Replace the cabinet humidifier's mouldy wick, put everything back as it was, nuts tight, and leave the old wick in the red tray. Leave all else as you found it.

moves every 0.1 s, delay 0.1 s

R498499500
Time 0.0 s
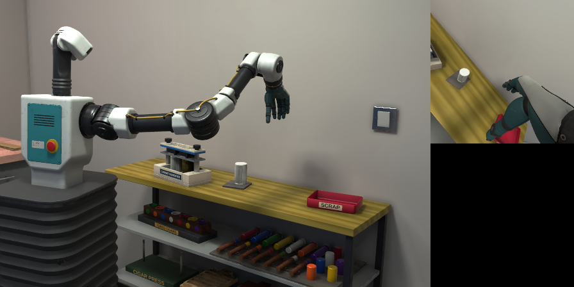C511 R553564715500600500536500593096t515488623i521606624m504606625r487607622l472604602e489558656

R498497499
R498491499e498486495
R497483499e495472491
R497475499e494459489
R497471499e491448488
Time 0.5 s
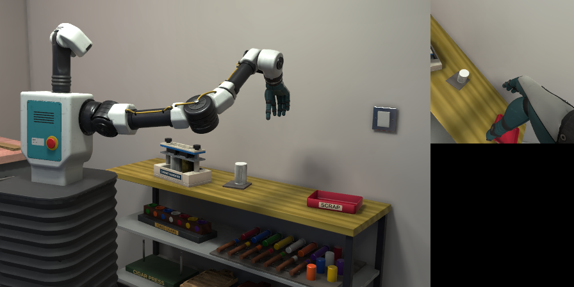C511 R552559715500600499536501593096t515488623i521606624m504606625r487607622l472604602e487548652

R498466500e489439491
R499468500e492446495
R499471501e495458498
R499474501e497465500
R499475501e498469500
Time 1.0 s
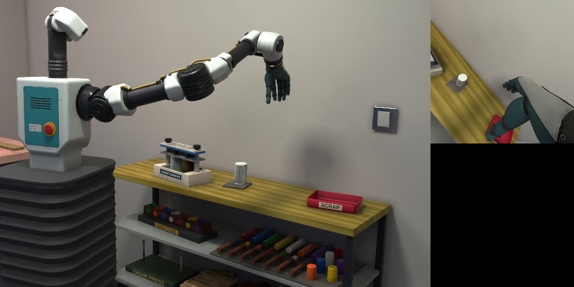C511 R552545715500600500536500593096t515488623i521606624m504606625r487607622l472604602e483524649

R499475501e499470500
R498474501e499470500
R498474501e499470501
R498475501e500472501
R498478501e501478500
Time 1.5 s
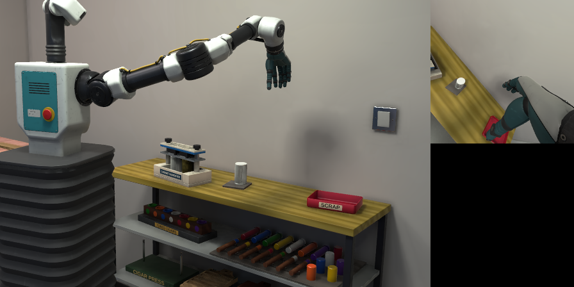C511 R552533715500600500536501593096t515488623i521606624m504606625r487607622l472604602e482509649

R498483501e503487500
R498491501e503494500
hold
hold
hold
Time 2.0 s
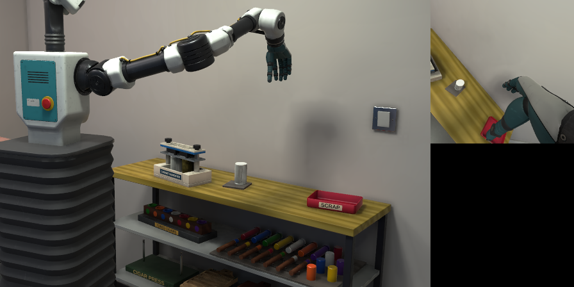C511 R553529715500600500536500593096t515488623i521606624m504606625r487607622l472604602e483505649

hold
R497497500
hold
Rr500498500
Ri501500500m501500500r500475500l501490505
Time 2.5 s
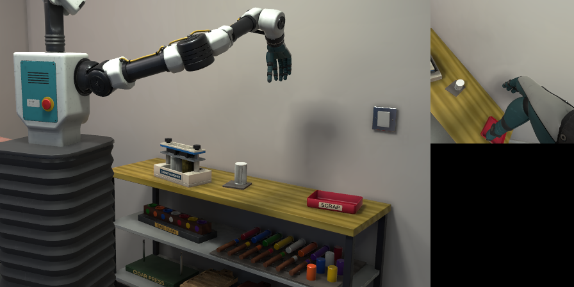C511 R553528715500600500536500593096t515488623i521606624m504606625r487606622l472604602e483505649

Ri502500500m502500500r501445484l504460505
Ri502500500r502441459l507438483
Rr502462446l506448457
Rr501487462l503475456
Rr501498484l500498475
